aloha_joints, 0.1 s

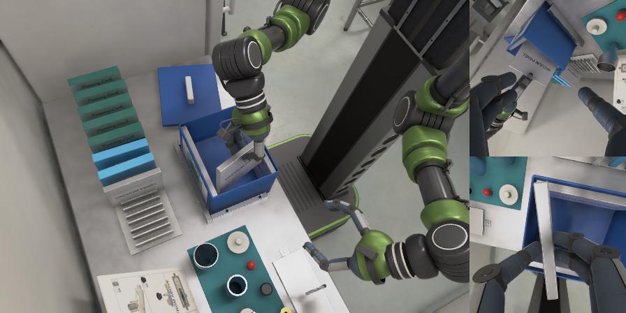R joints -31 9 106 39 -92 112, 451 88 1077, 13 10 -99, 28 -96 -6, 10, tips 0 -14 144, 12 13 146, -12 13 146. L joints 51 -9 122 45 -93 -157, 391 322 1123, 27 -78 -56, 77 52 -36, 74, tips 0 46 146, 12 -45 147, -12 -45 147. Torso joints 808. Base. Camera 692 403 1823, -26 -37 -89, -90 43 9
[0.885, -0.156, 2.137, 0.790, -1.617, -2.739, 0.59, 0.000, 0.046, 0.146, 0.012, -0.045, 0.147, -0.012, -0.045, 0.147, -0.545, 0.152, 1.853, 0.685, -1.609, 1.950, 0.08, 0.000, -0.014, 0.144, 0.012, 0.013, 0.146, -0.012, 0.013, 0.146, 0.808, 0.000, 0.000, 0.000]

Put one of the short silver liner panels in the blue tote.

[0.885, -0.155, 2.136, 0.790, -1.616, -2.739, 0.59, 0.000, 0.047, 0.146, 0.012, -0.045, 0.147, -0.012, -0.045, 0.147, -0.522, 0.082, 1.811, 0.732, -1.423, 1.943, 0.00, 0.000, -0.005, 0.141, 0.012, 0.004, 0.143, -0.012, 0.006, 0.143, 0.808, 0.000, 0.000, 0.000]
